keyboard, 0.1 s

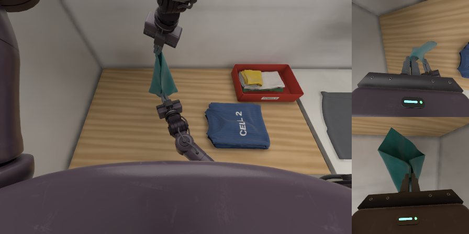R -62 567 419, -33 18 93, -94 0 -34, 5. L -71 351 475, -31 91 27, 92 36 -16, 3. Base. Head 0 62. Camera 816, 0 88 47, 100 0 0

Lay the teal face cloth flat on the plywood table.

R> s1 x3 L> x3
